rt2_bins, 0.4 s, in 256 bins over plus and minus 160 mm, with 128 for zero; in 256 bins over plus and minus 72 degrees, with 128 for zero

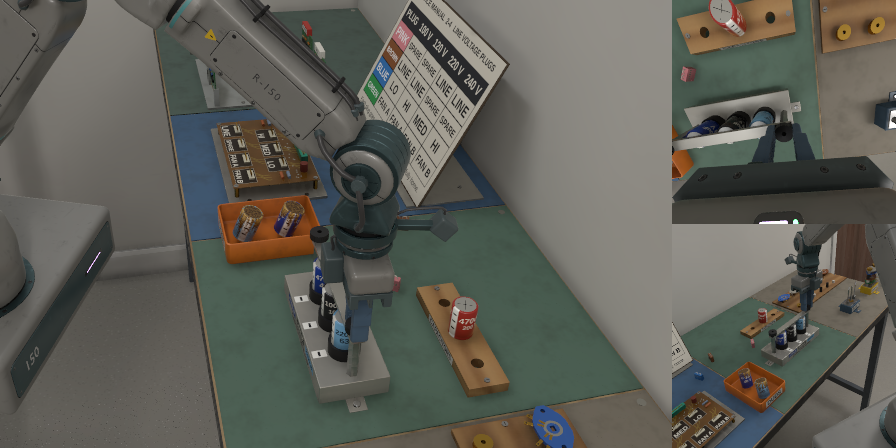R 582 -37 967, 0 1 -100, 29 -96 -1, 23. Base. Camera 620 -697 1592, -8 80 -59, 99 14 4

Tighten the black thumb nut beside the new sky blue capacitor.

0 128 128 128 129 128 180 176 128 128 128
